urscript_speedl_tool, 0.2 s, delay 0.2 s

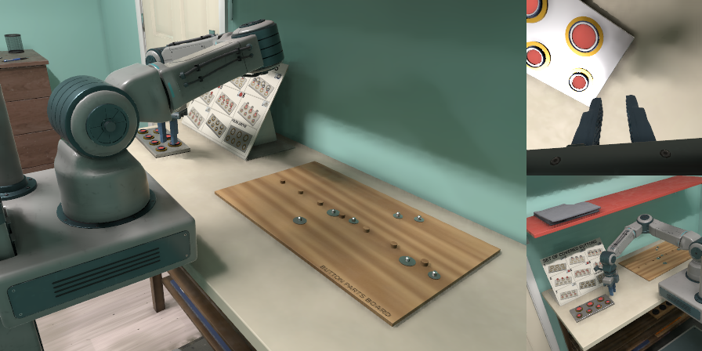R -268 425 1143, 0 100 1, 93 0 -36, 26. Base. Camera 484, 1 43 90, 100 -2 0

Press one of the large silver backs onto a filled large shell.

speedl(in_tool([-0.090, 0.230, 0.005, 0.01, 0.02, 0.28]), a=5)
rq_move(196)
set_base([0.000, 0.000, 0.00])
